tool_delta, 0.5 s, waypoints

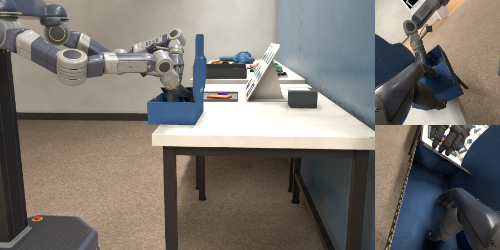R -40 294 1522, 1 100 0, 53 -1 85, 72, tips 15 2 124, 21 90 125, 4 89 125, -13 91 121, -28 91 108. L -72 202 1708, -1 99 -13, 7 13 99, 65, tips 16 -19 125, 20 -95 125, 4 -102 124, -12 -107 121, -28 -105 101. Base. Camera 1090, 0 21 98, 100 1 0

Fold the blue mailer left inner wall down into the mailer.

R501497513501501500498t500502501i500499500m500501501r500500500l500501500 L499483520492500500516t499519500i501498500m500510502r500512501l501509505 B500500500
